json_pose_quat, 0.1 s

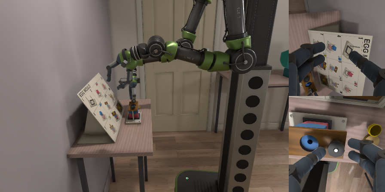R 512 -75 919, 1 -1 -100, 33 -94 1, 36, tips 0 -27 145, 12 26 147, -12 26 147. L 508 268 1128, 55 4 -83, 83 -3 55, 39, tips 0 29 146, 12 -27 147, -12 -27 147. Camera 243 1057 1362, 16 -92 -35, -99 -16 -4
{"right": {"position": [0.512, -0.075, 0.919], "rotation": [0.004, 0.986, 0.169, 0.004], "gripper": 0.036, "thumb": [0.000, -0.027, 0.145], "index": [0.012, 0.026, 0.147], "middle": [-0.012, 0.026, 0.147]}, "left": {"position": [0.508, 0.268, 1.128], "rotation": [0.188, 0.682, 0.672, 0.220], "gripper": 0.039, "thumb": [0.000, 0.029, 0.146], "index": [0.012, -0.027, 0.147], "middle": [-0.012, -0.027, 0.147]}}

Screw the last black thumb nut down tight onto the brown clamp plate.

{"right": {"position": [0.511, -0.074, 0.919], "rotation": [0.000, 0.895, 0.446, 0.001], "gripper": 0.027, "thumb": [0.000, -0.021, 0.145], "index": [0.012, 0.020, 0.147], "middle": [-0.012, 0.019, 0.147]}, "left": {"rotation": [0.188, 0.682, 0.672, 0.219], "index": [0.012, -0.028, 0.147], "middle": [-0.012, -0.028, 0.147]}}
